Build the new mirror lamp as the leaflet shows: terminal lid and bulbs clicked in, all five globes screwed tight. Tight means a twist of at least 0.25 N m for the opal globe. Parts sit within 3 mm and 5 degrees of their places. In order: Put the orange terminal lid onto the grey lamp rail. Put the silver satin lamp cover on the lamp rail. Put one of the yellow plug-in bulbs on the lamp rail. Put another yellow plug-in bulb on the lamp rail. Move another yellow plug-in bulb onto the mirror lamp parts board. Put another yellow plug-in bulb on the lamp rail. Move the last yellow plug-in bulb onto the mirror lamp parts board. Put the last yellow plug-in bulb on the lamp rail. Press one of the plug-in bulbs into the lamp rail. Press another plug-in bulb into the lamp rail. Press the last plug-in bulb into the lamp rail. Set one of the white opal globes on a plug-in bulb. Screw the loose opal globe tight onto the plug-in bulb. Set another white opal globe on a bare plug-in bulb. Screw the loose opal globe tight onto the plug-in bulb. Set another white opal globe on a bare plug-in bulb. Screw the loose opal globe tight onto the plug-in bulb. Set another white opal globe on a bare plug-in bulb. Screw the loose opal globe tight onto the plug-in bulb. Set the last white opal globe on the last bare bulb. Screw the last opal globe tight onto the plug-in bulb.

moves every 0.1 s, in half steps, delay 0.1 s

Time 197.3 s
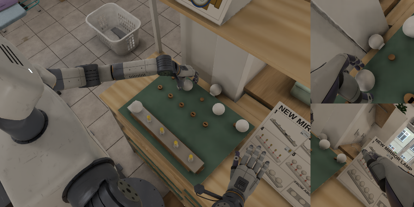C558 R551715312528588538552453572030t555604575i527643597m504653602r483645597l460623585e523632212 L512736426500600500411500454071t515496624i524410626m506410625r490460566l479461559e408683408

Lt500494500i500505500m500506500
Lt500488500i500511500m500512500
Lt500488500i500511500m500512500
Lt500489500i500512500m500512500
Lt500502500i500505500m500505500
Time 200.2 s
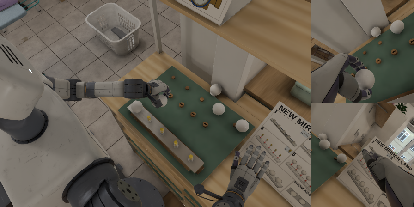C558 R551715312528588538552453572030t555604575i527643597m504653602r483645597l460623585e523632212 L479718393501600500434500425047t515485625i524423625m506424625r490458556l478459551e386693399

L436482434500480503500
L452492451500484503500
L470504468500490503500
L487516485
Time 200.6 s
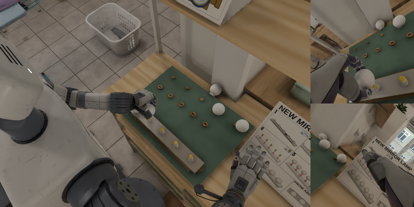C558 R551715312528588538552453572030t555604575i527643597m504653602r483645597l460623585e523632212 L467715381501600500445500416047t515485625i524423625m506424625r490458556l478459551e381697391

L496524496
L500534500
L500540500500500500500
L500536500
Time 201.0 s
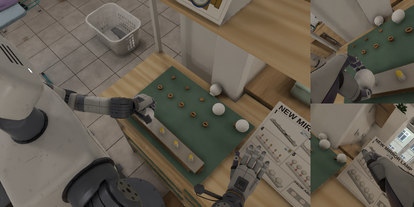C558 R551715312528588538552453572030t555604575i527643597m504653602r483645597l460623585e523632212 L466721380500600500446500416047t515485625i524423625m506424625r490458556l478459551e379698389

L499530499
L499524499
L500520500e494498503
hold
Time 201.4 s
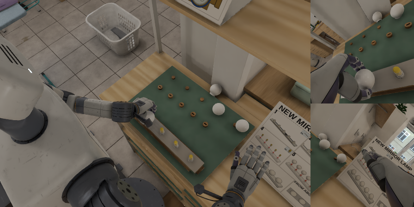C558 R551715312528588538552453572030t555604575i527643597m504653602r483645597l460623585e523632212 L465727380500600500446500416047t515485625i524423625m506424625r490458556l478459551e376698388

L501504501
L500502500
hold
L500502500500504500500
L500502500500526500500
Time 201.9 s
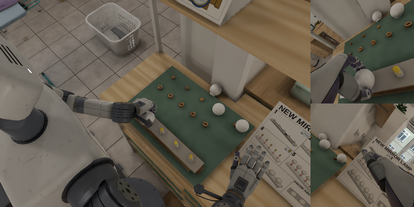C558 R551715312528588538552453572030t555604575i527643597m504653602r483645597l460623585e523632212 L466728380500600500446500416047t515485625i523423625m506424625r490458556l478459551e376698389

L501502501500554500500
L501502501500582500500e458442586
L503502500500598500500
L501502499497604500500t500483497i500508499r500499499
